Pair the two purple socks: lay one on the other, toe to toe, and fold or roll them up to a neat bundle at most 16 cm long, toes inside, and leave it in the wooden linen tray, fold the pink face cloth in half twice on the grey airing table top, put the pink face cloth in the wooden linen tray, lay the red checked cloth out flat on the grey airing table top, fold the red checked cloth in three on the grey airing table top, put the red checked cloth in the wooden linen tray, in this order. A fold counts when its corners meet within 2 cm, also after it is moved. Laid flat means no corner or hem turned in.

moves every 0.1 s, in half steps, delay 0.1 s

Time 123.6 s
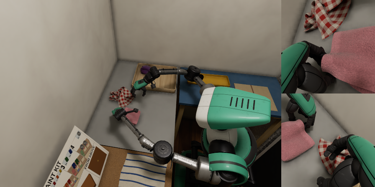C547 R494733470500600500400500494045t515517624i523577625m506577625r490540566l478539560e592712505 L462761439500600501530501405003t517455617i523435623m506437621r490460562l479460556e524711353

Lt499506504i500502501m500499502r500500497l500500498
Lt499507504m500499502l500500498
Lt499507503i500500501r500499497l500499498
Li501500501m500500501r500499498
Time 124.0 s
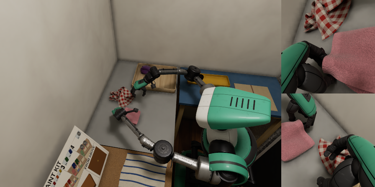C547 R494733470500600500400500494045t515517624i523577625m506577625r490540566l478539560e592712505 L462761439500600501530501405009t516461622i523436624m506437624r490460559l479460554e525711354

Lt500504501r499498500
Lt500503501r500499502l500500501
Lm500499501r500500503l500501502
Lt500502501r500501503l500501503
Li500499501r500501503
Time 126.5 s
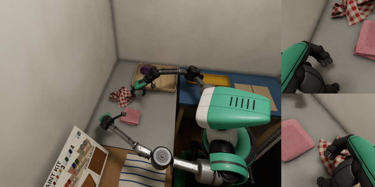C547 R494733470500600500400500494045t515517624i523577625m506577625r490540566l478539560e592712505 L450745415512599506545500411044t515483625i524424625m506423625r490459566l478461560e522705343

L528502506498474502500m500490500
L533502510498470502500
L537502511498468502500
L539502511496466502500
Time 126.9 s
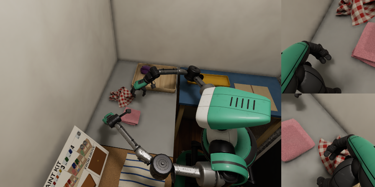C547 R494733470500600500400500494045t515517624i523577625m506577625r490540566l478539560e592712505 L455745416509599507560500420064t515493625i524414625m506413625r490459566l478461560e520702331

L539502511496464502500
L539502511496464502500
L537502511498464502500
L537502511498466502500e507466510
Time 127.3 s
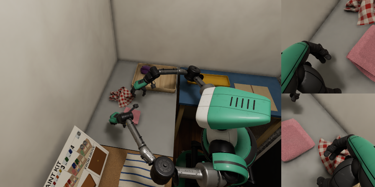C547 R494733470500600500400500494045t515517624i523577625m506577625r490540566l478539560e592712505 L464745419505600506581500441065t515493625i524413625m506413625r490459566l478461560e521695326

L537502511496466500500
L537502511496464500500
L537502513496464500500
L537500511496464502500
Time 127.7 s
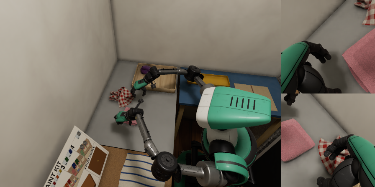C547 R494733470500600500400500494045t515517624i523577625m506577625r490540566l478539560e592712505 L471746421503600505592500461065t515493625i524413625m506413625r490459566l478461560e523690329

L537502511494466502500
L537502511496466500500
L533502512496470500500
L529502510496474500500e511486535
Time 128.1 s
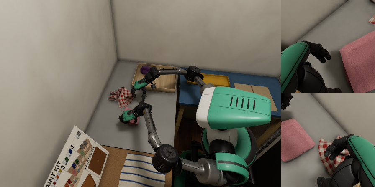C547 R494733470500600500400500494045t515517624i523577625m506577625r490540566l478539560e592712505 L479746424500600503599500486065t515493625i524413625m506413625r490459566l478461560e524686336

L525500508496478498500
L518500505498482500500
L510500503
hold
